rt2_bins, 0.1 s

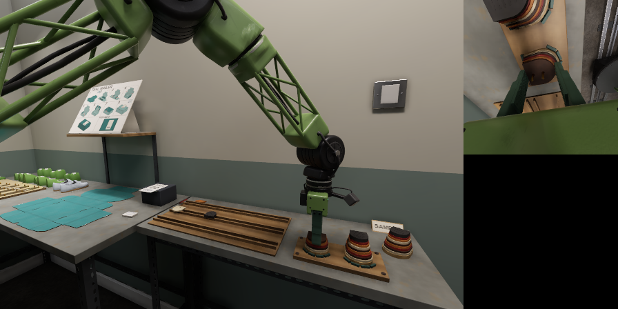R 933 -267 43, 0 0 -100, -91 -40 0, 49. Base. Camera 408 -524 357, 65 75 -14, 76 -65 -2

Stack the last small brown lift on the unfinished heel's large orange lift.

0 128 128 128 128 128 128 98 128 128 128
